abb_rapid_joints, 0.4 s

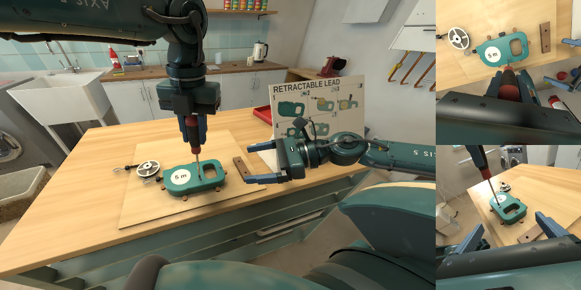R joints 72 108 -86 141 -35 24 -68, 338 -225 107, 51 77 -39, 83 -56 -1, 110. L joints 129 -3 -105 79 -48 85 40, 387 -87 199, -1 0 -100, -57 -82 0, 29. Torso joints 305. Base. Camera 109 -33 395, 73 -30 -62, -38 -93 0
T_ROB_R: MoveAbsJ [71.7,107.9,-85.7,140.7,-34.9,23.8,-68.4], vmax, fine, tool0;
T_ROB_R: g_MoveTo 110.0;
T_ROB_L: MoveAbsJ [129.4,-2.5,-104.7,79.0,-47.7,84.8,39.5], vmax, fine, tool0;
T_ROB_L: g_MoveTo 28.8;
Set_torso [305.3];
Set_base [0.0,0.0,0.0];

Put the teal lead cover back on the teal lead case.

T_ROB_R: MoveAbsJ [71.7,108.0,-85.8,140.7,-34.9,23.8,-68.4], vmax, fine, tool0;
T_ROB_L: MoveAbsJ [136.8,-5.4,-113.7,78.7,-37.4,79.5,85.8], vmax, fine, tool0;
T_ROB_L: g_MoveTo 0.4;
